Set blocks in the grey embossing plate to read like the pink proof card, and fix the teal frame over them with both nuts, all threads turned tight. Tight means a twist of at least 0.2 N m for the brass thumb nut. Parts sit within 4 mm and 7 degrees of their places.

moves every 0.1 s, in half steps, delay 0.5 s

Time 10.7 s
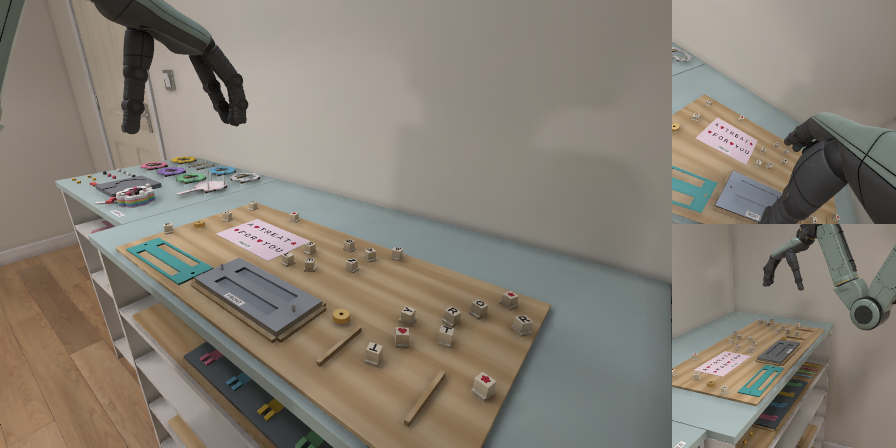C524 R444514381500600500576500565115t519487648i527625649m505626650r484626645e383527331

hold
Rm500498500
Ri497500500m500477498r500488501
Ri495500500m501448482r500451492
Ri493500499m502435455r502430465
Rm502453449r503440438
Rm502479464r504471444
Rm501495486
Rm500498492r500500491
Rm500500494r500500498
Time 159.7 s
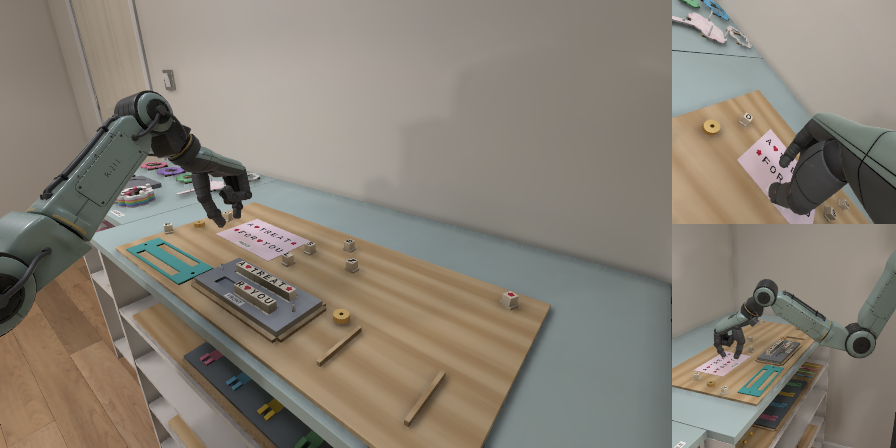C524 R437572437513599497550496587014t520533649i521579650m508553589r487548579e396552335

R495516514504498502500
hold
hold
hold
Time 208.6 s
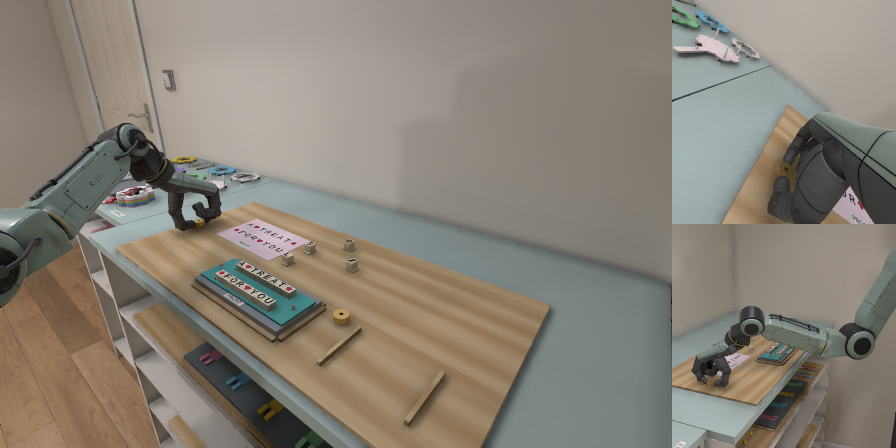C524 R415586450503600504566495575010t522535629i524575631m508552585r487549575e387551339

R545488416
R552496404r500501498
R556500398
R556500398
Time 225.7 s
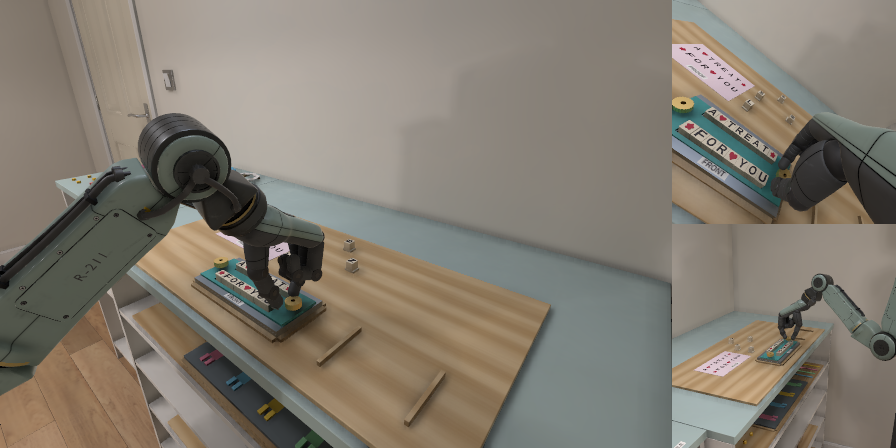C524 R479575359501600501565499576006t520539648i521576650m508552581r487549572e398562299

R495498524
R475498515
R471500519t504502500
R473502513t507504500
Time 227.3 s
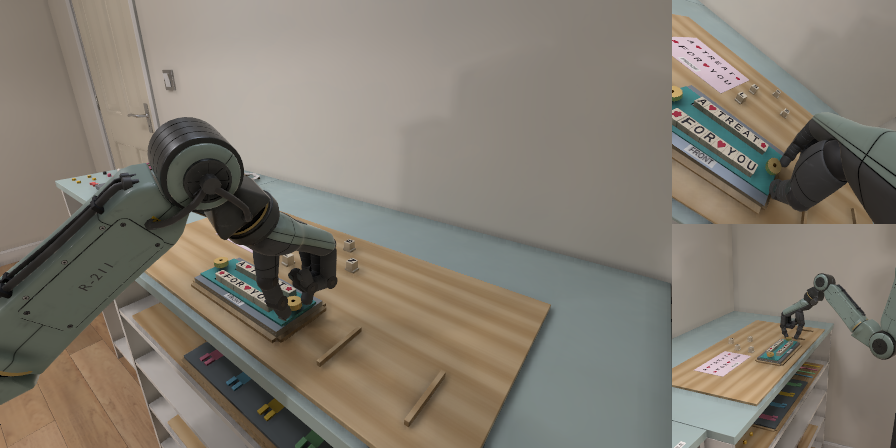C524 R485576356500600500566500575009t520536649i521577650m508553590r487549580e402561300

R470502493t508507499
R485504477
R509502474t501501500
R521500475t498499501
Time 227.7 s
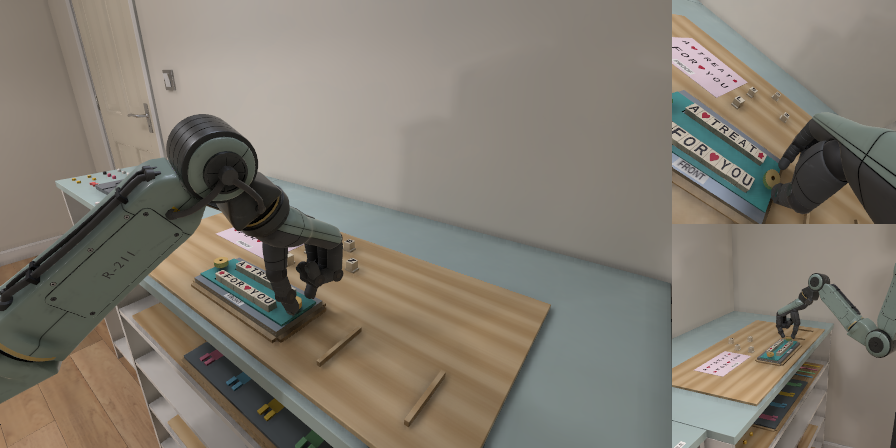C524 R484576361500600500566500575014t514531649i521576650m508553590r487549580e401561301

R519502469i500495499
R521502485
R529502517i500493499
R521500531i500495499
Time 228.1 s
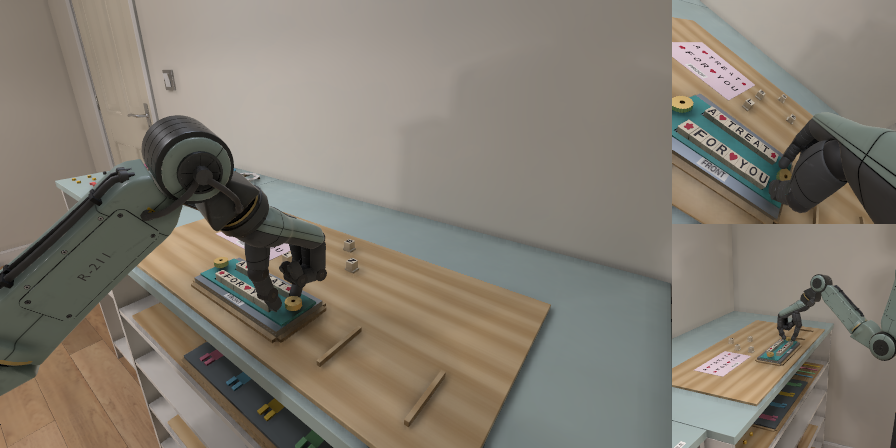C524 R479576360500600500565500576010t521537648i521578650m508553590r487549580e398562299

R495498524i500499500
R477500515t501501499i500501500
R473500521t504503499i500502500
R471500513t507505499
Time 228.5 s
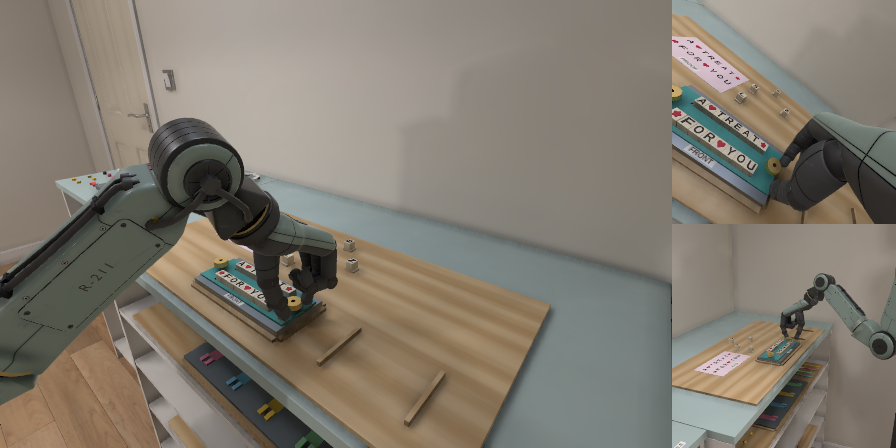C524 R485576356500600500566500575010t520536649i521577650m508553590r487549580e402561300

R470502493
R485502477t506507499
R507500474t501502500
R519500475t498499500
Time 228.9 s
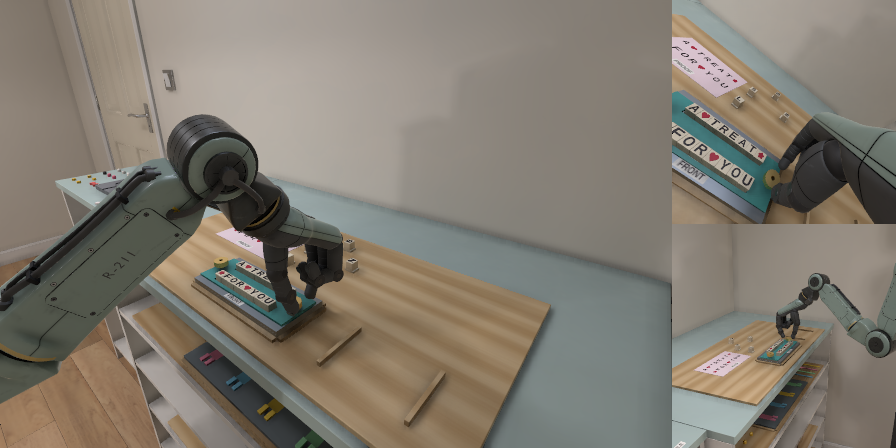C524 R484576360500600500566500575014t514531649i521575650m508553590r487549580e401561301

R519502471
R523502485i500493499
R531502515i500492499
R521500531
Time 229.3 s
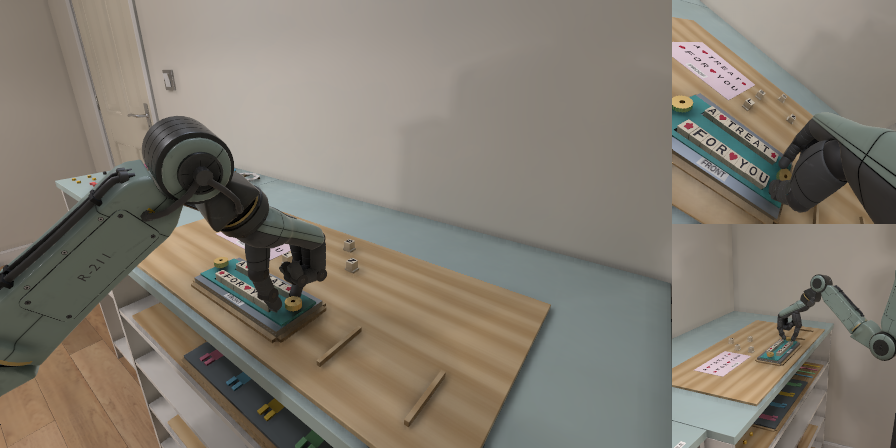C524 R479576359500600500565500576010t522537648i521580650m508553590r487549580e398562299

R495500524i500500501
R475500515i500502500
R471500519t504502500
R471502513t507503500i500501500
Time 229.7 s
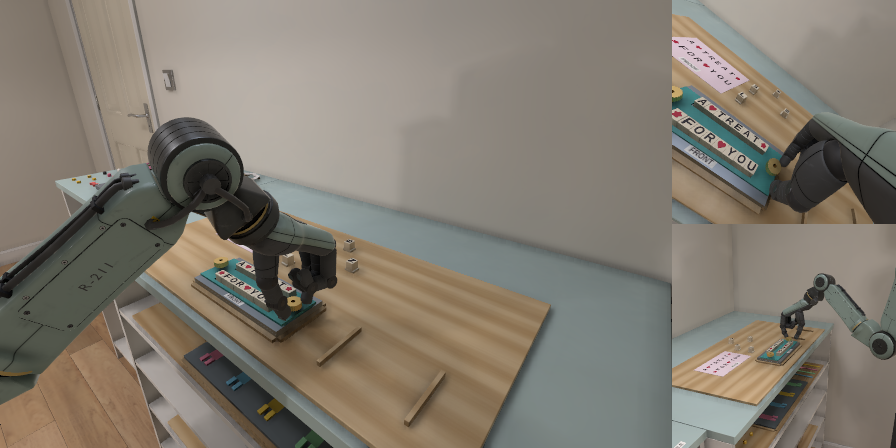C524 R485576356500600500566500575010t520536648i521577650m508553590r487549580e402561300

R472504493t507505500
R485504477t506505500
R507500476t501502500
R519500475t499500500
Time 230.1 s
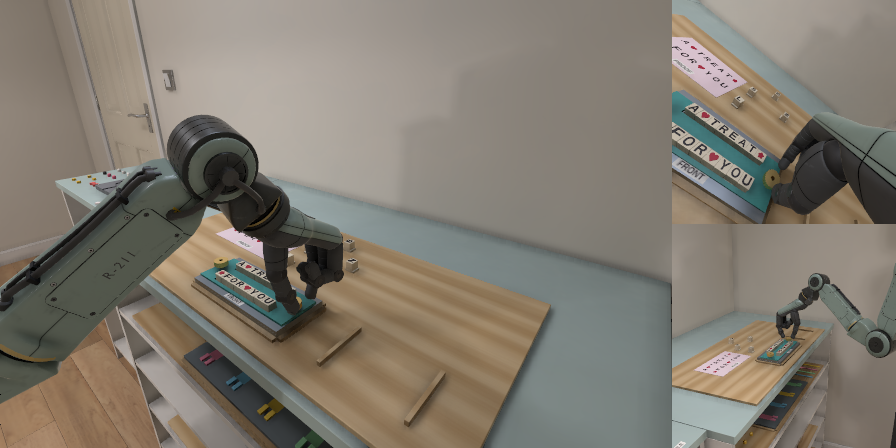C524 R484576360500600500566500575013t514532649i521576650m508553590r487549580e401561301

R519502469t498499500i500495499
R523502485t498499500i500493498
R529500515i500492498
R521498531i500495499
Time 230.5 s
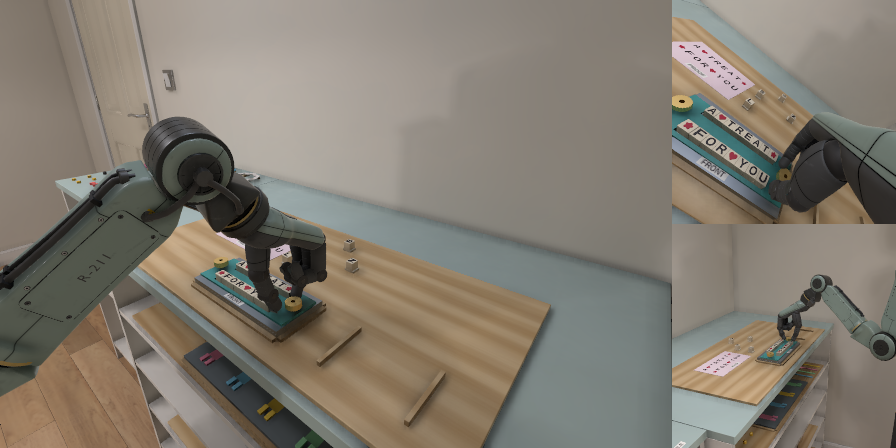C524 R479576359500600500565500576011t522537649i521580651m508553590r487549580e398562299

R495500524i500500501
R477500517i500502501
R473500521
R471502513t506504500
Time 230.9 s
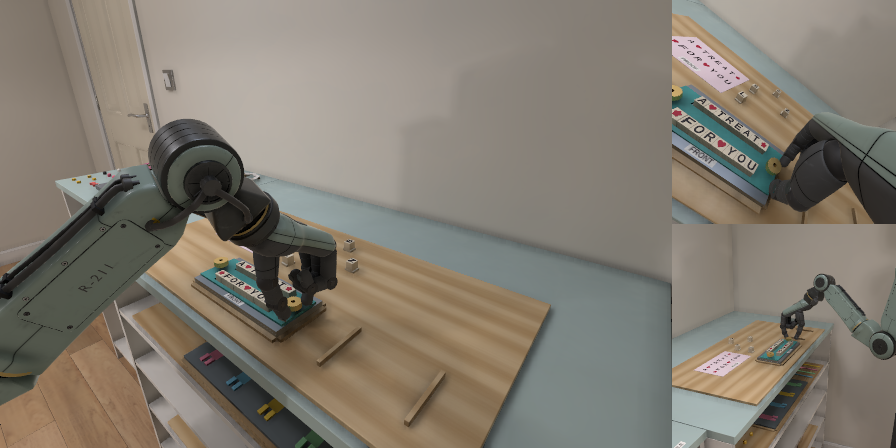C524 R485576356500600500566500575009t520536649i521577650m508553590r487549580e402561300

R470504491t508506500
R485504477t506506499
R507502476t501502500
R519500475t498499500
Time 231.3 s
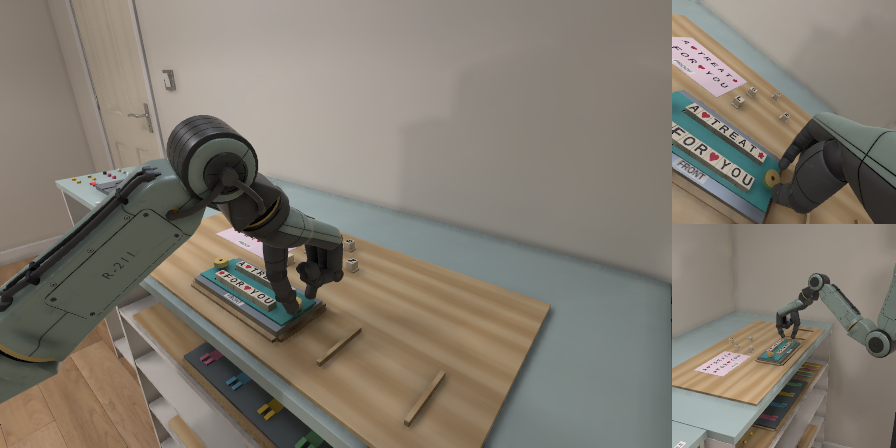C524 R484576361500600500566500575013t514532649i521576650m508553590r487549580e401561301

R519502469i500495498
R523502485i500493498
R529500515i500492498
R521500531
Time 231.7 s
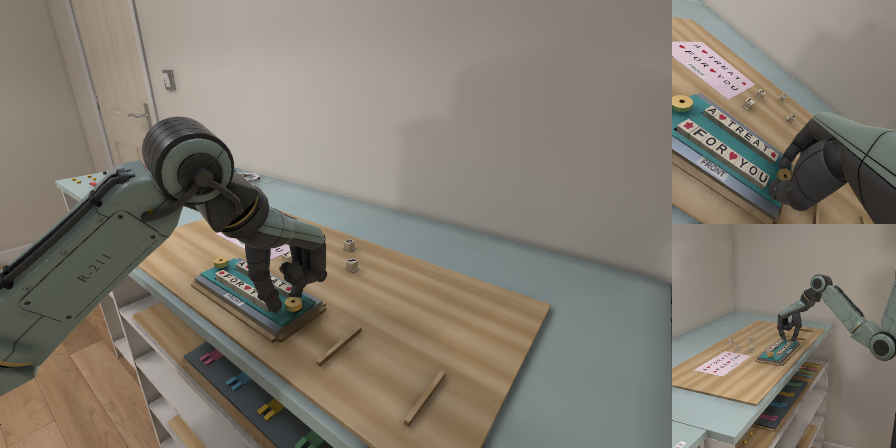C524 R479576359500600500565500576010t522537649i521580651m508553590r487549580e398562299

R495500524i500500501
R477500515i500502501
R473500519t504503500
R471502513t506504500
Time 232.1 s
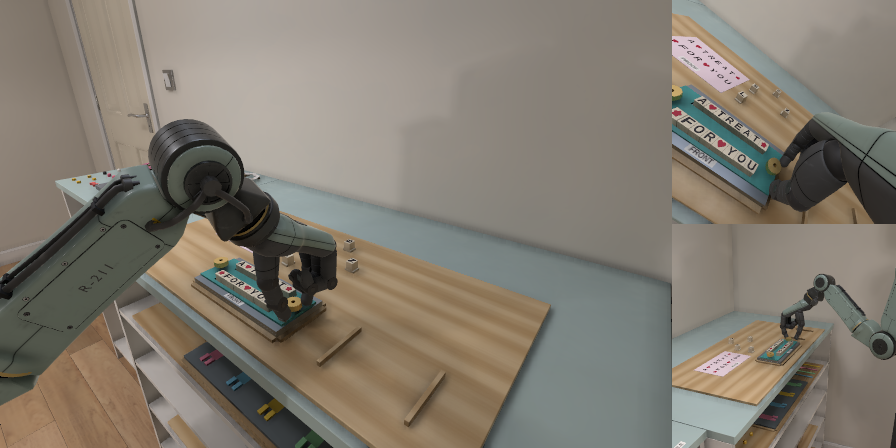C524 R485576356500600500566500575010t520536649i521577650m508553590r487549580e402561300

R470504493t508506499
R485502479t506506499
R507500476t501502500
R519500475t498499500
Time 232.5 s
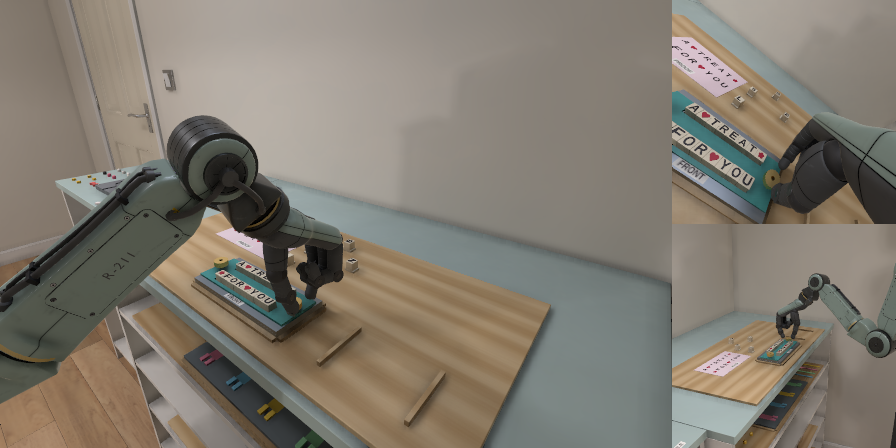C524 R484576360500600500566500575013t514532649i521576650m508553590r487549580e401561301

R519502469i500495499
R513502472i500493498
Ri500492498
R498500496i500492498
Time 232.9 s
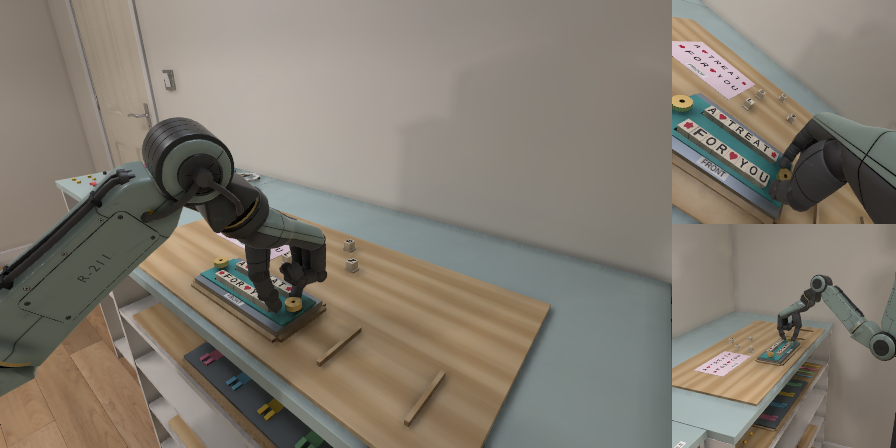C524 R479576359500600500565500576010t522537649i521580651m508553590r487549580e398562299

hold
hold
R515500521i500495499
R529500537
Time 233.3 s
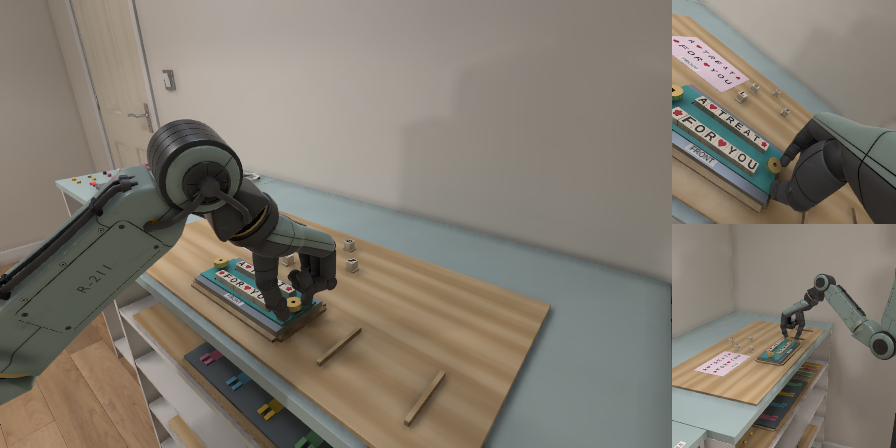C524 R483576354500600500566500575011t520536649i520579650m508553590r487549580e399562298

R509500532i500499500
R483500517i500503501
R473500517i499504501
R471500519t505502500
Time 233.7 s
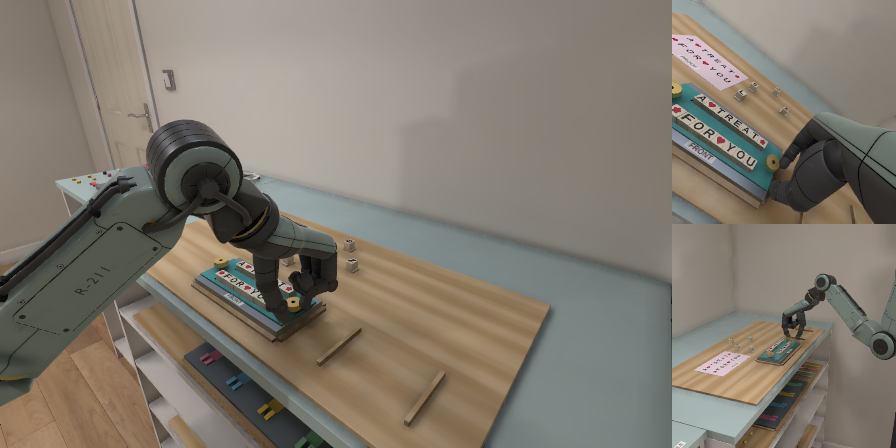C524 R484576354500600500566500575009t520536649i521576650m508553590r487549580e400562299

R472502505t507505500
R477504483t507506500i500501500
R495502474t503504500
R515500477t499500500
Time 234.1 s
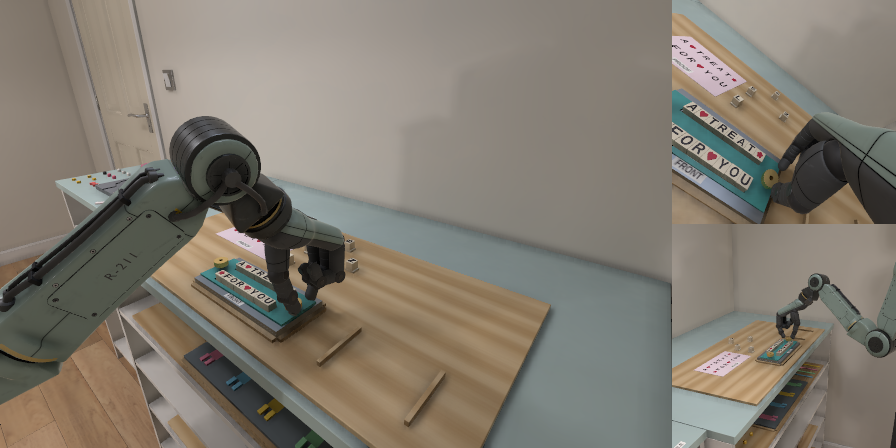C524 R484576360500600499566500575011t514533649i521574650m508553590r487549580e401561300

R521502473i500496499
R519502473i500494499
R524502499t499499500i500493499
R529500527i500493499
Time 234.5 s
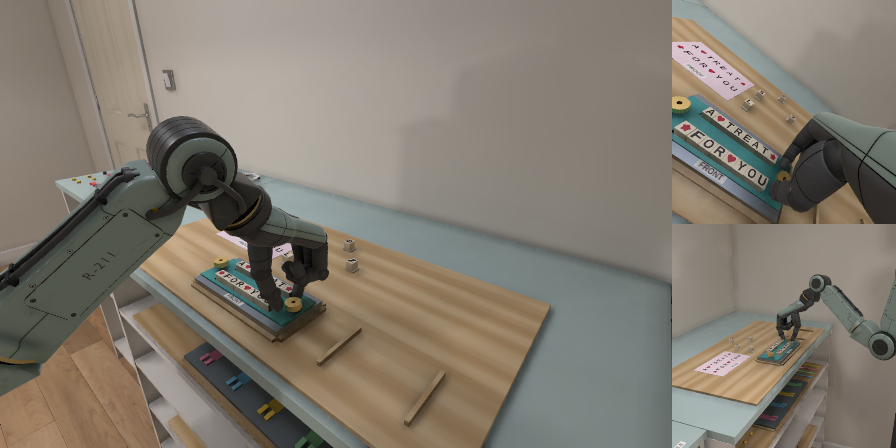C524 R479576360500600500565500576010t521537649i521579651m508553590r487549580e397562298

R511500530i500498500
R483500519i500501500
R473500517
R471502519t506503500
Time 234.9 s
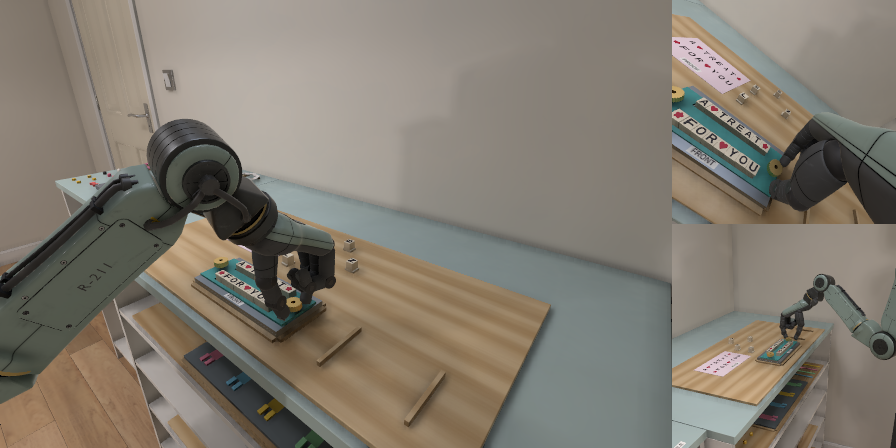C524 R484576355500600500566500575010t520536649i520579650m508553590r487549580e400562299

R472502503t508505499
R477504483t508506499
R497502476t503504499
R515500477t499500500
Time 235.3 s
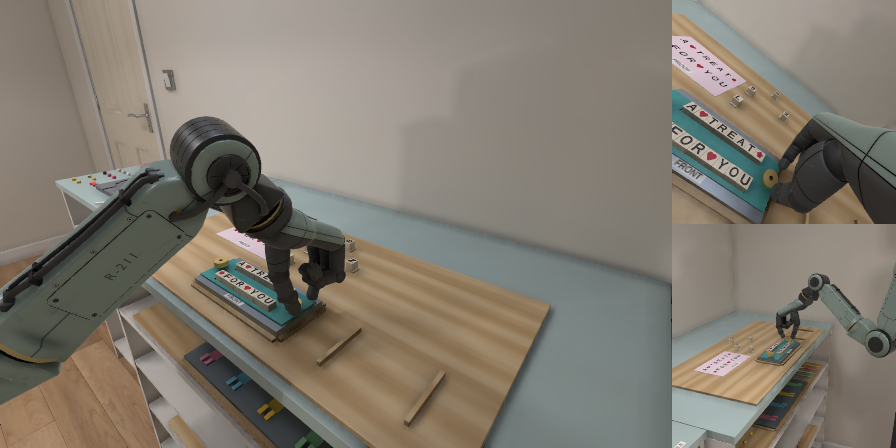C524 R484576360500600500566500575012t514533649i521575650m508553590r487549580e401561300

R519502473t498499500
R519502473t498499500i500495499
R526502499i500493499
R529500527i500493499
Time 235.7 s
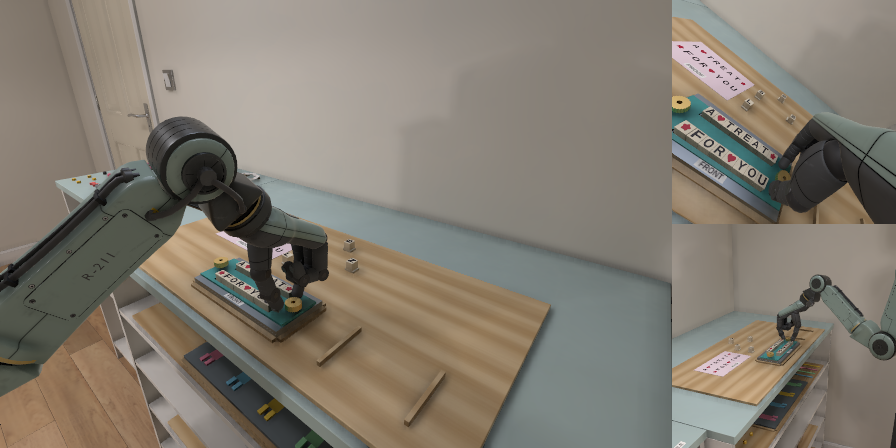C524 R479577360500600500565500576010t522536648i521579650m508553590r487549580e398562298

R509500530i500498500
R483500517i500501500
R473500517t502502500
R471502519t505502501
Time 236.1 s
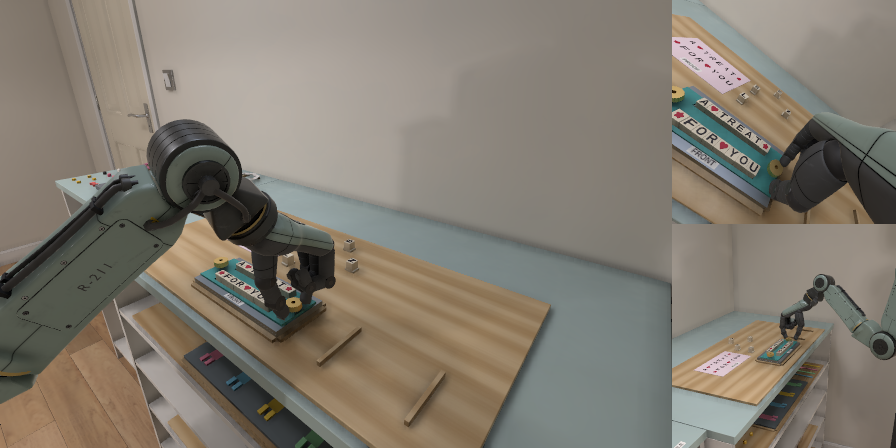C524 R484577355500600500566500575011t520536648i520579650m508553590r487549580e401562299

R472502503t507505500
R477504483t507506500
R495502476
R515500477t499500500
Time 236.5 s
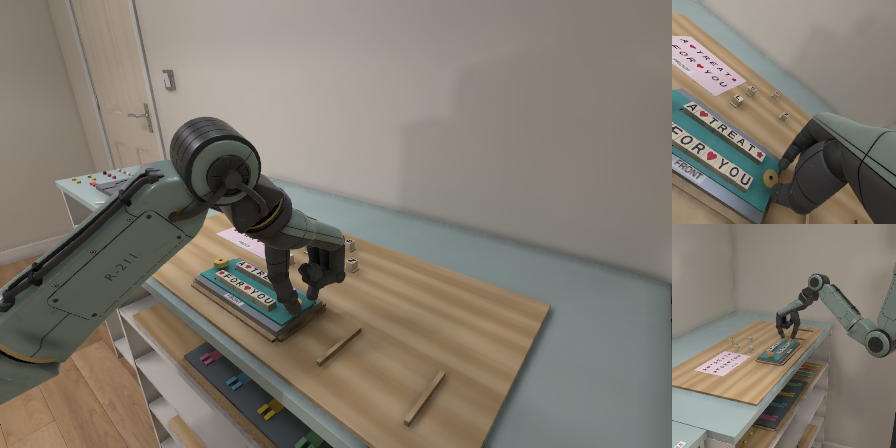C524 R485576360500600500566500575011t515534648i521575650m508553590r487549580e402561300

R521502473
R519502473i500494499
R524502499t499499500i500493499
R529500527i500493499
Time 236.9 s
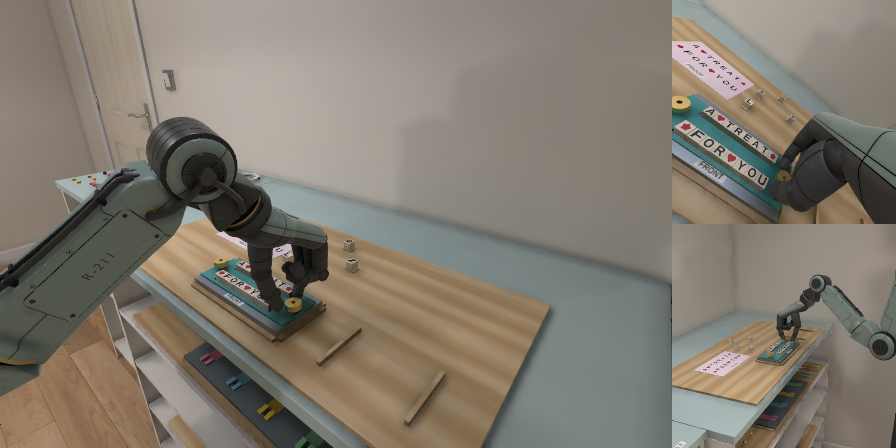C524 R479577360500600500565500576010t521537649i521579651m508553590r487549580e397562298

R509500530i500498500
R485500517i500501500
R473500517i500502500
R471502519t506503500
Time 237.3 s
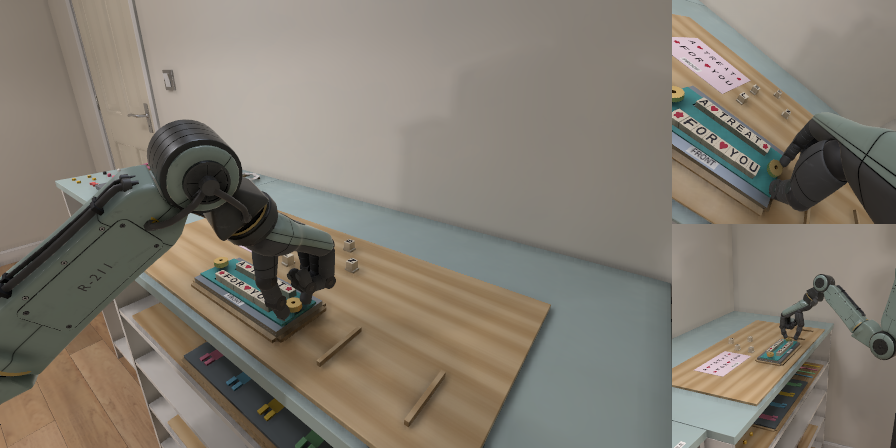C524 R484577355500600500566500575010t520536649i520579651m508553590r487549580e400562299

R472502503t507505499
R475504483t507507499
R495502476t503504499
R515500477t499500500
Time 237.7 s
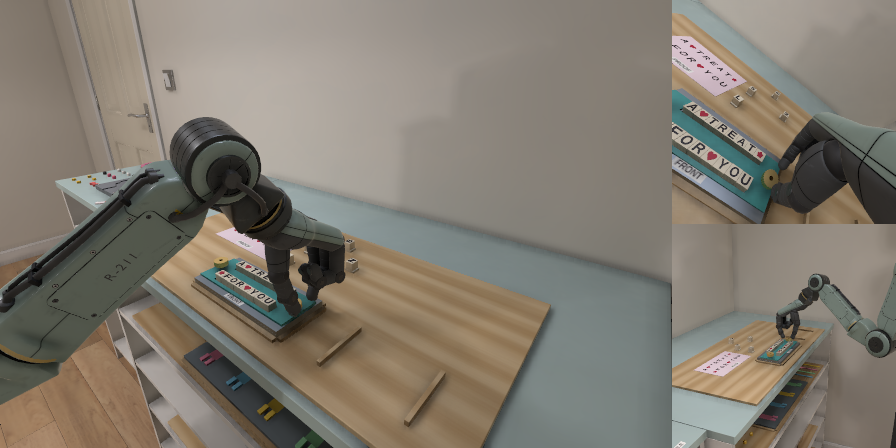C524 R485576360500600500566500575011t515533649i521575650m508553590r487549580e402561300

R521502473
R521502473i500494499
R526502499i500493498
R529500527i500493498
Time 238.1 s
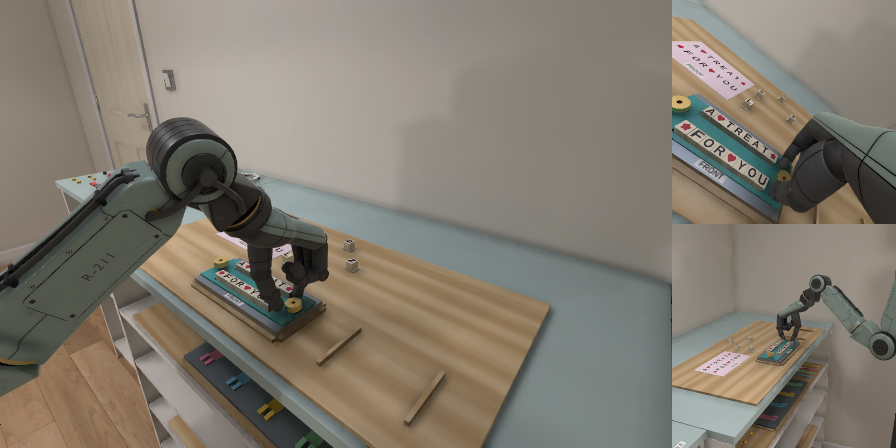C524 R479577360500600500565500576010t521537648i521579651m508553590r487549580e397562298

R509498530i500498500
R483500517i500501501
R473502517
R471502519i500501500
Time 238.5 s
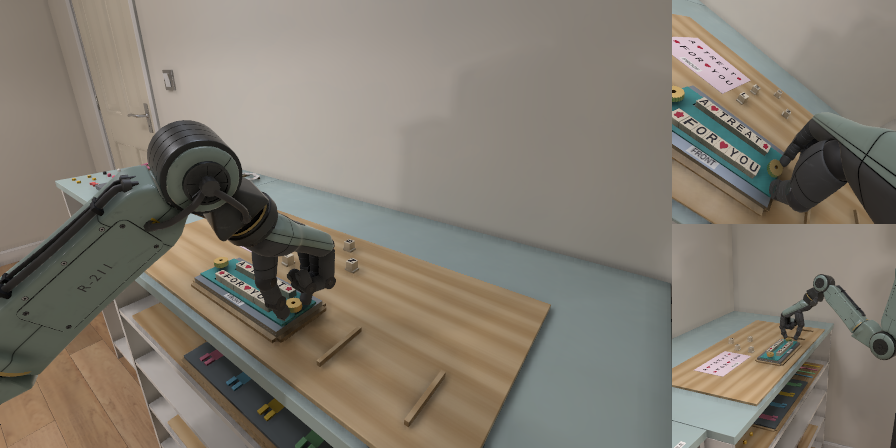C524 R484577355500600500566500575010t520536648i521579651m508553590r487549580e400562299

R472502503t508504500
R475504485t509506500
R495502476t503503500
R515500477t499500500
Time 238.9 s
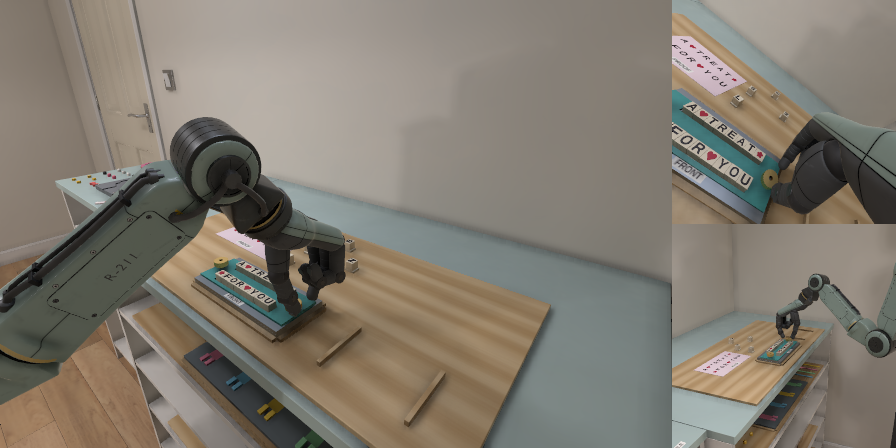C524 R485577360500600500566500575012t514533648i521576650m508553590r487549580e401561300

R521500473
R519502473t498499500i500495499
R526504499i500493499
R529502527i500494499
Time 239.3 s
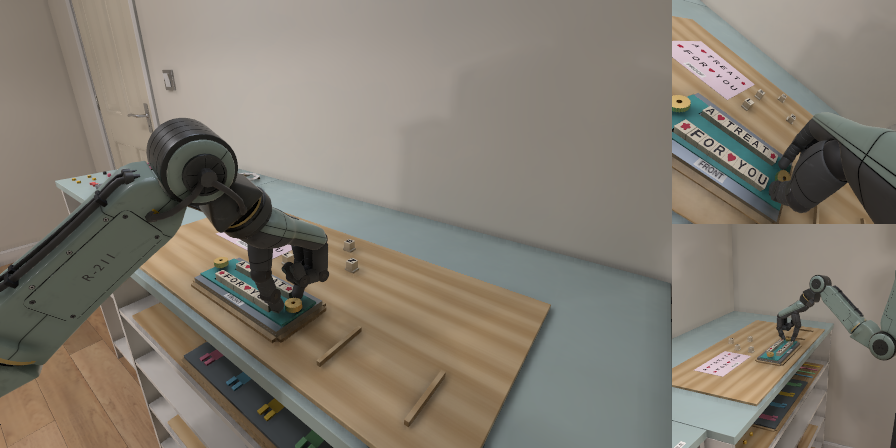C524 R479577360500600500565500576010t522536649i521578650m508553590r487549580e397562298

R509500528i500498500
R483498517i500501500
R473500517
R473500521t506502500
